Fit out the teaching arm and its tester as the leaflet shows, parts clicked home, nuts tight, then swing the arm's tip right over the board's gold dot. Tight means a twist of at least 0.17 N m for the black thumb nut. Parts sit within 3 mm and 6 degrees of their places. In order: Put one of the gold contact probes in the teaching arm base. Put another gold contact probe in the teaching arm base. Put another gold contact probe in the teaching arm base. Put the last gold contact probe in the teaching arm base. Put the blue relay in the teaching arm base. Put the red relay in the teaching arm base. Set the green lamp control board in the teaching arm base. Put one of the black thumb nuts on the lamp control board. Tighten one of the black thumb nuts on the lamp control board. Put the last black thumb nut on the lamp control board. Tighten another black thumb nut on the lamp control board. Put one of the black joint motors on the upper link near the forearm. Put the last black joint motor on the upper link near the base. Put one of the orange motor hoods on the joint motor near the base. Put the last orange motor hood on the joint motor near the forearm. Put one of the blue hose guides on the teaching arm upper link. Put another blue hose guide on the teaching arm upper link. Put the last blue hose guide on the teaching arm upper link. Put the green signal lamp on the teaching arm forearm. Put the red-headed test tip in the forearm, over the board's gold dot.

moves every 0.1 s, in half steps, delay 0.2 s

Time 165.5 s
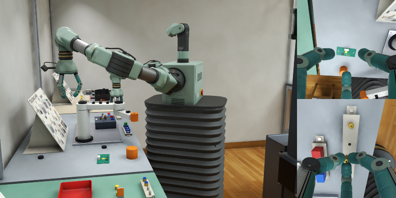C510 R442616798500600500596500472006t500489646i510505646m491505646e511545810 L411555587500600500430500571045t500530647i526485646m474485646e471521559

R466444337500438498500
R464448336500436500500
R464452334500436500500
R466458333500436500500
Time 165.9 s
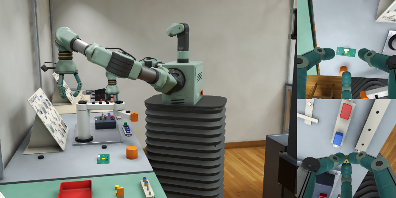C510 R436607776500600500600500502006t500489646i510505646m491505646e501539803 L411555587500600500430500571045t500530647i526485646m474485646e471521559

R465468331500436500500
R466482333498436500500
R468502345498440500500
R471524365498448500500
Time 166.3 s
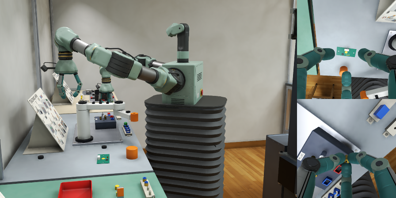C510 R430601750500600501593500536006t500489646i510505646m491505646e488534789 L411555587500600500430500571045t500530647i526485646m474485646e471521559

R482540404498464500500
R490544443500478500500
R498532474
R501516492
